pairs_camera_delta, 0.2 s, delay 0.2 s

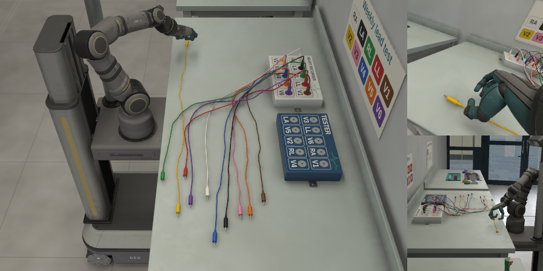R -70 -392 1781, 4 25 97, 100 4 -5, 10, tips 14 23 90, 15 56 91, 5 36 62. Base. Camera 1917, -1 -69 -72

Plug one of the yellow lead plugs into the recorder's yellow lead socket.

position x=-2 y=+11 z=+24 rotation rx=+0.7 ry=+0.0 rz=+0.3 grip=+1 thumb thumb_x=+0 thumb_y=-1 thumb_z=+1 index index_x=+0 index_y=+0 index_z=+0 middle middle_x=+0 middle_y=+0 middle_z=+0 | base forward=+0 left=+0 turn_left=+0.0
